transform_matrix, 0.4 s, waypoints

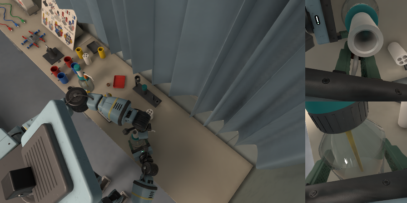R 417 -53 64, 45 83 -33, 88 -47 0, 82. L 444 -86 188, 0 0 -100, 71 71 0, 17. Base. Camera 219 -314 1282, 34 25 -91, 61 -79 1
right matrix: 0.157 0.881 0.447 0.417 0.291 -0.473 0.832 -0.053 0.944 0.000 -0.330 0.064; gripper: 0.082
left matrix: -0.707 0.707 -0.004 0.444 0.707 0.707 -0.001 -0.086 0.002 -0.003 -1.000 0.188; gripper: 0.017
base: 0.000 0.000 0.000

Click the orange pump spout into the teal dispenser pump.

right matrix: 0.164 0.882 0.442 0.417 0.296 -0.471 0.831 -0.053 0.941 -0.005 -0.338 0.062; gripper: 0.072
left matrix: -0.707 0.707 -0.008 0.443 0.707 0.707 -0.001 -0.085 0.005 -0.007 -1.000 0.169; gripper: 0.000
